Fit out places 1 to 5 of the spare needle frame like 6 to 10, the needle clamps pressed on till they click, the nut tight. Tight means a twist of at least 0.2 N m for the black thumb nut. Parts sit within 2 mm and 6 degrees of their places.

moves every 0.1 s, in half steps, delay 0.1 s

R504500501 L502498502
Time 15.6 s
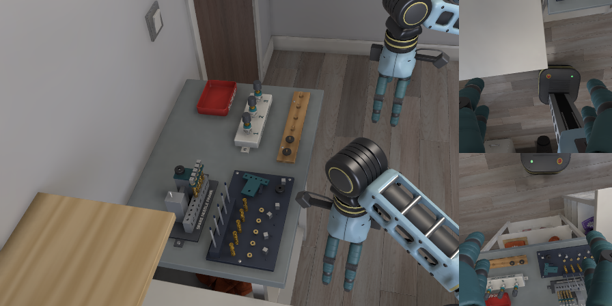C546 R566684453500600500461500408112t519434631i519566631m481566631r481434631e632666464 L532697371500600500539500592112t519566631i519434631m481434631r481566631e583670321

L502500502
hold
R502500500e501492504 Le497494496
Re504486509
Re507478513 Le498484492
Re509476515 L504500499e498482490
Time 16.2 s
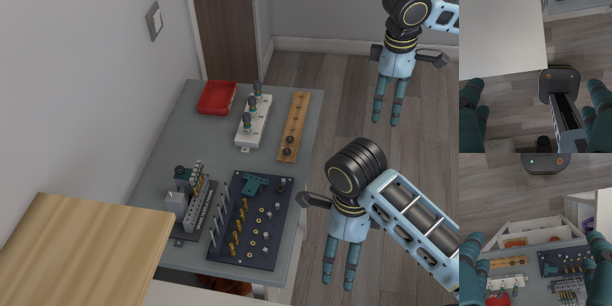C546 R566684453500600500461500408112t519434631i519566631m481566631r481434631e632665465 L532697371500600500539500592112t519566631i519434631m481434631r481566631e583669321

Re509472515 Le498480490
Re509470516 Le496478489
Re511466516 Le496474489
Re512462518 Le495472487
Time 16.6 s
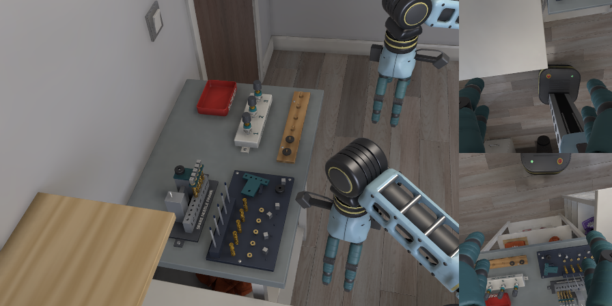C546 R566684453500600500461500408112t519434631i519566631m481566631r481434631e634660468 L532697371500600500539500592112t519566631i519434631m481434631r481566631e582665318

Re510460518 Le495468487
R504500501e510458520 Le493466487
Re508456519 Le493464487
Re508454519 Le493464487
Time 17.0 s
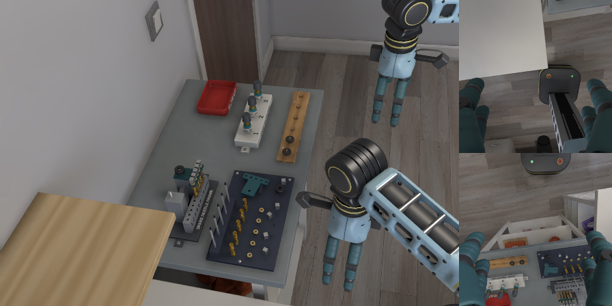C546 R566684453500600500461500408112t519434631i519566631m481566631r481434631e636653471 L532697371500600500539500592112t519566631i519434631m481434631r481566631e582659316

Re505454517 Le491462487
Re503454518 Le492462489
Re503456516 Le492462489
Re501456514 Le492462491
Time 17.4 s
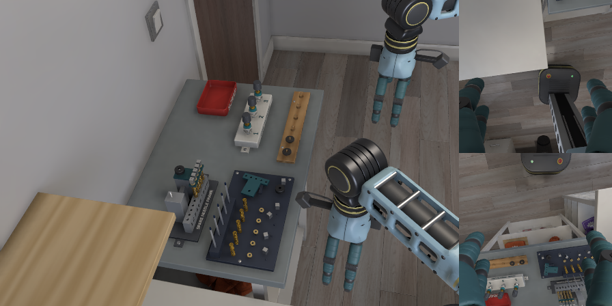C546 R566684453500600500461500408112t519434631i519566631m481566631r481434631e638644474 L532698371500600500539500592112t519566631i519434631m481434631r481566631e581653313

Re501456514 Le490462492
Re498456513 Le491462494
Re498458513 Le491462494
Re496458511 Le491464496
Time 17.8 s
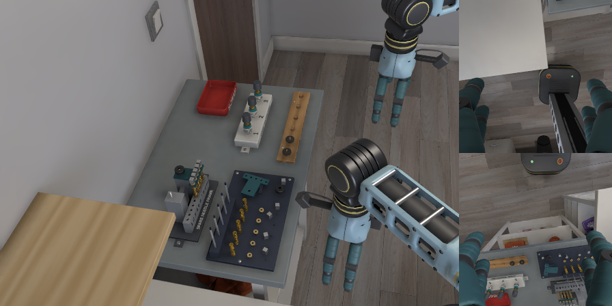C546 R566684453500600500461500408112t519434631i519566631m481566631r481434631e638636477 L532698371500600500539500592112t519566631i519434631m481434631r481566631e579646311

Re496460511 Le489464496
Re494460509 Le489464498
Re494460509 L502498502e489462498
Re493458507 Le489462498
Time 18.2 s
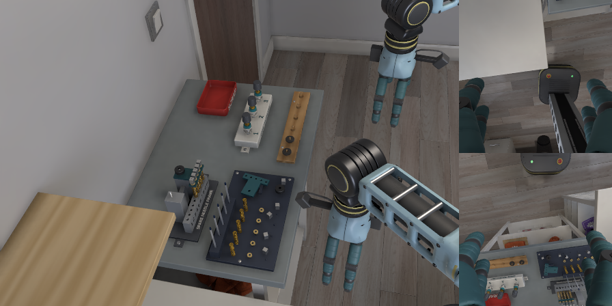C546 R566684453500600500461500408112t519434631i519566631m481566631r481434631e638628479 L532698371501600500539500592112t519566631i519434631m481434631r481566631e578639310

Re493458507 Le490462500
Re491460506 Le490462500
Re491462506 Le490466500
R502498502e491468504 Le490472500
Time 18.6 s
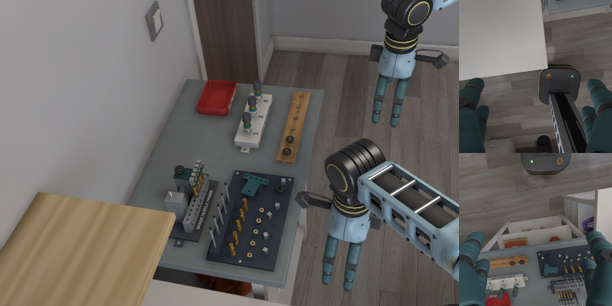C546 R566684453500600500461500408112t519434631i519566631m481566631r481434631e637621480 L532698371500600500539500592112t519566631i519434631m481434631r481566631e576632310

Re493474504 Le490480500
Re495480503 L502496500e492484500
R504496499 Le492488500
hold
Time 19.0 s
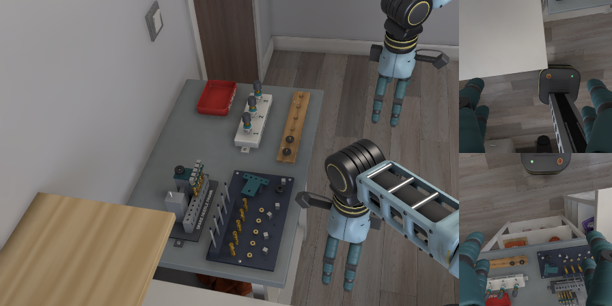C546 R566684453500600500461500408112t519434631i519566631m481566631r481434631e636615481 L532698371501600500539500592112t519566631i519434631m481434631r481566631e575628309

hold
Re496496501 Le496496503
R502498502
hold
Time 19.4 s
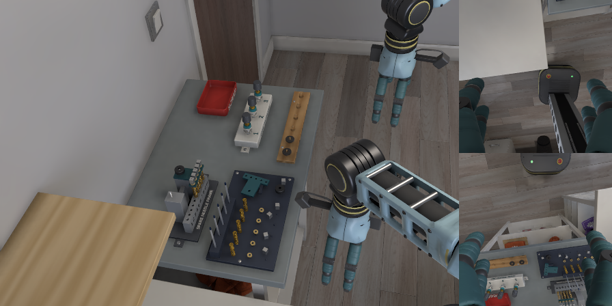C546 R566684452500600500461500408112t519434631i519566631m481566631r481434631e636614481 L532697371500600500539500592112t519566631i519434631m481434631r481566631e574627309

hold
hold
R501502504494500511500t500507500i500493500m500493500r500507500e511510526
R499506506486500523500t500512500i500488500m500488500r500512500e527522554
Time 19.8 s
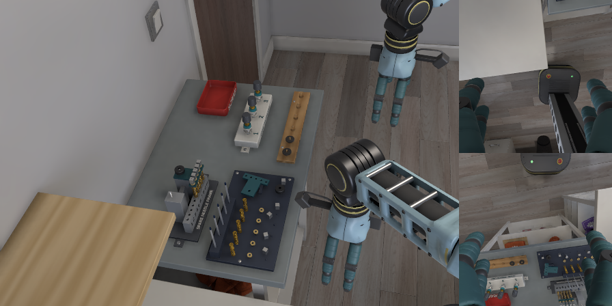C546 R566684453500600500461500408112t519434631i519565631m481565631r481434631e636613481 L532697371500600500539500592112t519566631i519434631m481434631r481566631e574626309

R500510510480500533500t500511500i500489500m500489500r500511500e540536578
R500510512476500535500t500511499i500489499m500489499r500511499e546550587
R498510513475500538500t500511500i500489500m500489500r500511500e548562588
R496512511475500540500t500511500i500489500m500489500r500511500e549572584
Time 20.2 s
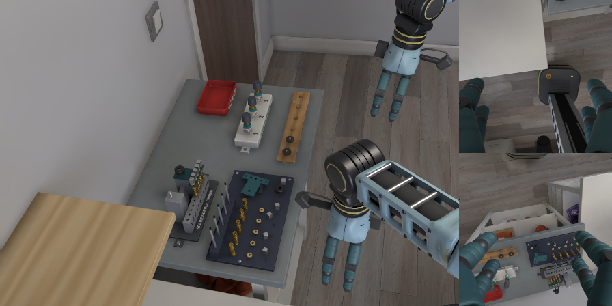C546 R565686454481597488463481409086t519450631i519551631m481551631r481449631e642619493 L532697371500600500539500592112t519566631i519434631m481434631r481566631e574626309

R496512511475500540500t500512500i500488500m500488500r500512500e553568573
R496512511475500540500t500512500i500489500m500489500r500511500e553568563
R496512509477500537500t500512500i500489500m500489500r500511500e547568552
R498510509480500533500t500512500i500488500m500488500r500512500e543560541
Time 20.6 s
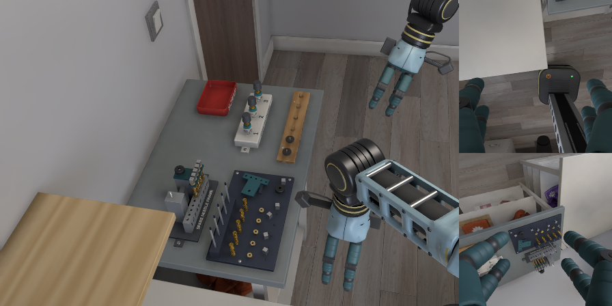C546 R563688456458587473470459414058t519465631i519538631m481538631r481462631e652631506 L532697371500600500539500592112t519566631i519434631m481434631r481566631e574626309

R499506504488500521500t500512500i500488500m500488500r500512500e525538524
Rt500512500i500488500m500488500r500512500
Rt500506500i500487500m500487500r500513500
Rt500505500i500494500m500494500r500506500
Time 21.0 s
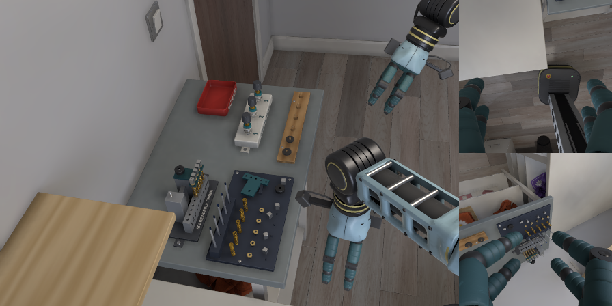C546 R562689457448579467476449417030t519479631i519525632m481525632r481475632e657639512 L532697371500600500539500592112t519566631i519434631m481434631r481566631e574626309

Rt500503500i500494500m500494500r500506500
Rt500508498i500490497m500490497r500510497 L504498499
Rt500501499i500498499m500498499r500502499
R504498501t500499500
